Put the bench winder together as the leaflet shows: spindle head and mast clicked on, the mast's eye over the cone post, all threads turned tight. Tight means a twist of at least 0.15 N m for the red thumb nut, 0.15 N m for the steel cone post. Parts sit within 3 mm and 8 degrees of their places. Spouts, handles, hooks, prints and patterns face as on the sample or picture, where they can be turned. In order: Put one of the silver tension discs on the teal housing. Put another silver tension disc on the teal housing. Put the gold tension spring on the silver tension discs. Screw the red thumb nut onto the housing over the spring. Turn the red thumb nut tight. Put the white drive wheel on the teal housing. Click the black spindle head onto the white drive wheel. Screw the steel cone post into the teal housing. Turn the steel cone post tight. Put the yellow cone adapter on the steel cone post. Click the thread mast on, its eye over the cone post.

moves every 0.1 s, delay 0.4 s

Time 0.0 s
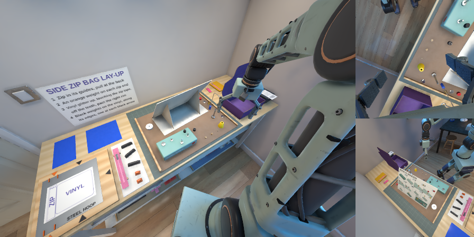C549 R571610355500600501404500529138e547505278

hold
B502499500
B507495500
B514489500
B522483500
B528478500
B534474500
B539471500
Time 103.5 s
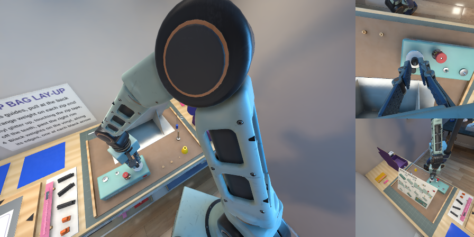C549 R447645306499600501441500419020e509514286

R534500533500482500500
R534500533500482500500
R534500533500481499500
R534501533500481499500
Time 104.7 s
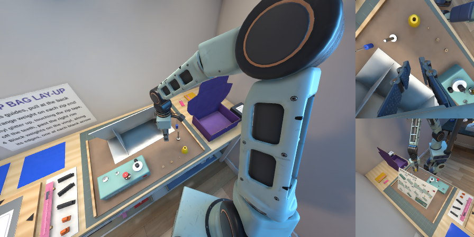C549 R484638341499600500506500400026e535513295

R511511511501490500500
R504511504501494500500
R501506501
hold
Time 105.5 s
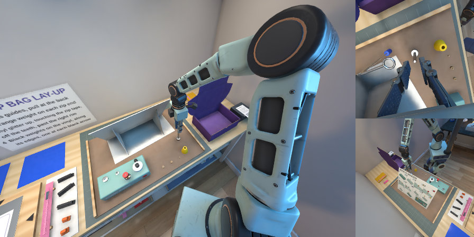C549 R501642357500600500541501409026e545518303

R500524500
R500526500
R500523500
R500515500
R500507500
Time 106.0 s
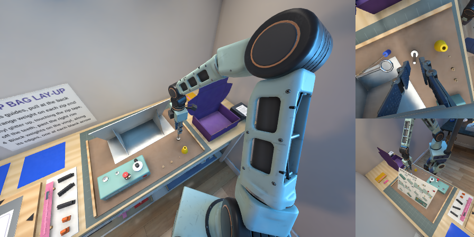C549 R501646357500600500541500409026e545520305

hold
hold
R500500500500500500474
hold
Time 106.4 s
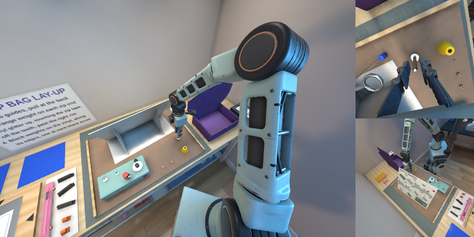C549 R501655357500600500541500409026e543524310

hold
hold
hold
hold
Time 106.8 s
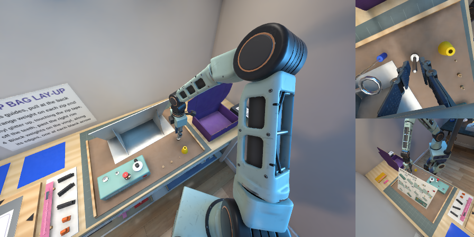C549 R501656357500600501541501409024e543524310

hold
hold
R500491500
R498482498
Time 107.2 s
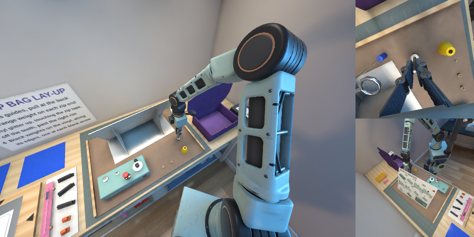C549 R501656357500600500541501409009e543524310

R489478492500496500500
R478478484500490500500
R467480476500485499500
R459482471500482500500
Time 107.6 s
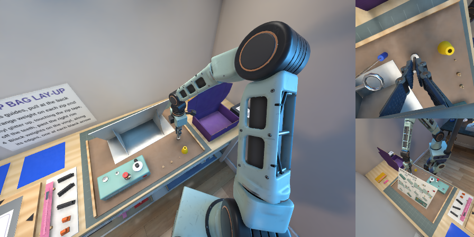C549 R500653357500600501541501409008e543524309

R456483469499481500500
R456484469499480500500
R457484470500481500500
R456483469500481501500
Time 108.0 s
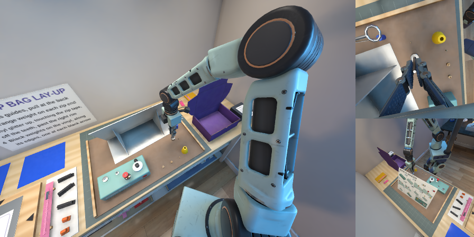C549 R492645351500600501552501415008e541519304

R457483469499481501500
R457484469499481500500
R457484469500481500500
R458485470500481500500
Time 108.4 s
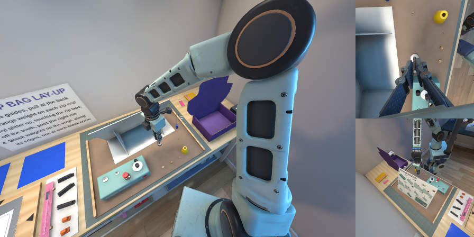C549 R471637335500600501577500436008e534516300

R460488472500480500500
R463493474499481501500
R461499472499482501500
R458505469500483501500
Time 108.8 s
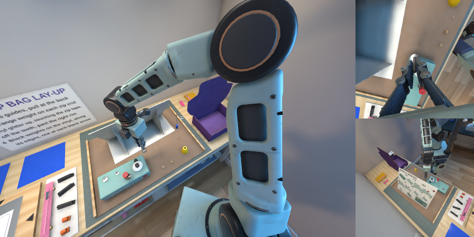C549 R454631323500600501590500457008e526516299

R456511468500483500500
R457515468500482500500e463524506
R459517470500482501500
R462517472500483501500
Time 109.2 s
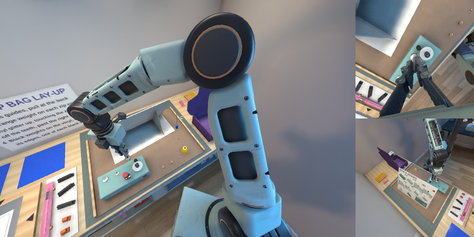C549 R435628309500600500599500488008e516520300

R472513479500487501500
R481508486500488501500
R491503494500477502500
R497501498500463501500
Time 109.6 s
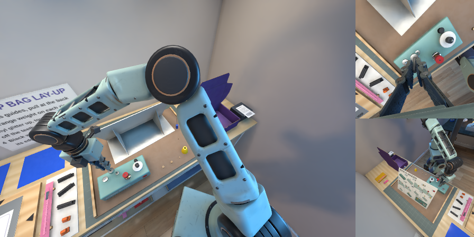C549 R417634295501600500599499515008e499530302

R500500501500457500500
R501500500499456500500
R500499500499456500500
R500499500500458500500
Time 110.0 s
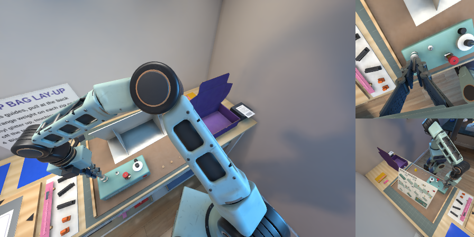C549 R410637290500600501590500544008e491537302

R500500501500474500500
R501501500500490500500
hold
hold
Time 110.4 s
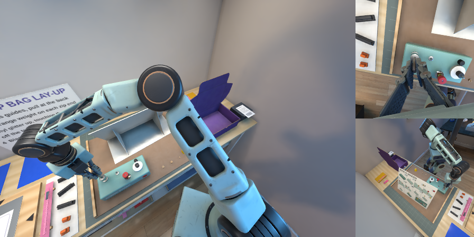C549 R410637290500600500545500589008e492541306

hold
R499501500
R499503500
R500504500
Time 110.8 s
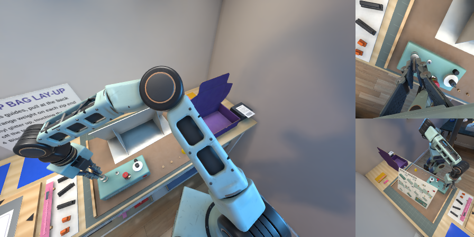C549 R410637290500600501530500595008e492542308

R500503500
R500503500
R500503500
R500504500
R500504500
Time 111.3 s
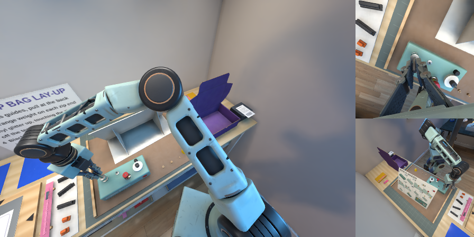C549 R410638290500600501530500595008e492543308

R500503500
R500500500
hold
hold
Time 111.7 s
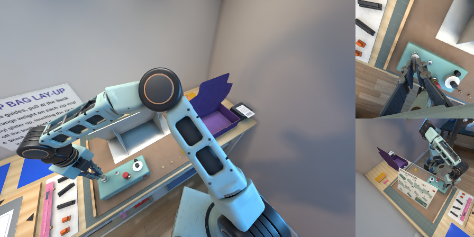C549 R410640290500600500530500595008e492543308

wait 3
R499500500500515500500
R499500500500532500500
R499500500500543500500
R499500500500549500500
R499500500500551500500
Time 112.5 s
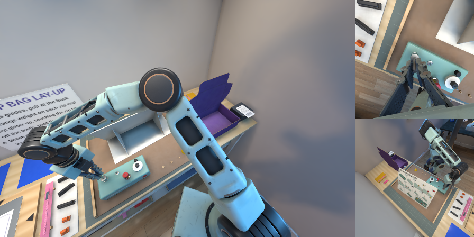C549 R410640290500600501530500595008e492543308

R499500500501549500500
R499500500501538500500
R499500500500525500500
R499500501500518500500
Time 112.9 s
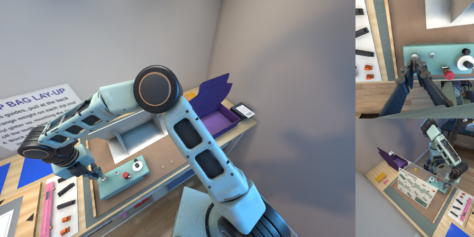C549 R410640290500600500578500562008e491539304

R499500501500517500500
R499501501501517500500
R499501501501520500500
R499501501500532500500
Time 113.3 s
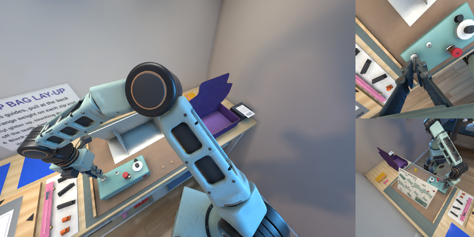C549 R410640290500600500599500510008e490535299

R499501501500545500500
R499501501501550500500e497494489
R499501501501552500500
R499501501500552500500
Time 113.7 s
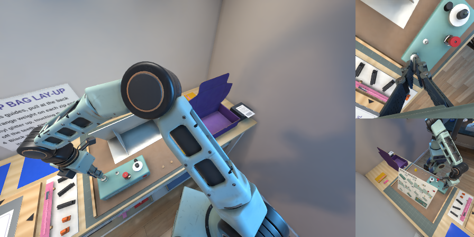C549 R410640290500600500599500483008e489534297

R499501502500553500500
R500501502500552500500
R500501502501552500500
R500501502501552499500
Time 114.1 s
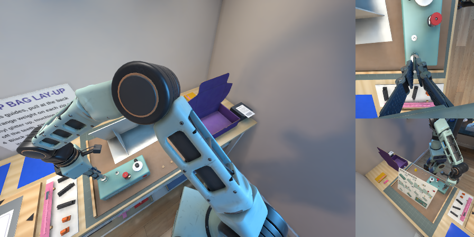C549 R410640290500600500564500423008e488531292

R500502502501552499500
R501502502501552500500
R501502502501553500500
R501502502500552500500
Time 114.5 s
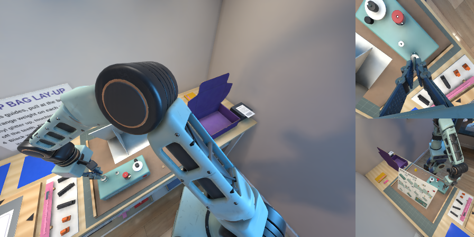C549 R410640291499600500490500400008e487528286

R501502502500553500500
R501502501501553499500
R501502501501552499500
R502502501501553500500
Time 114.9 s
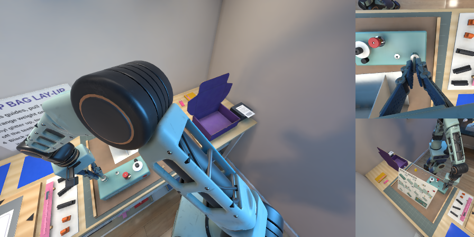C549 R410640291499600500430500429008e485526279

R502502501501553500500
R502502501500552499500
R501502501500552499500
R501502501501552499500
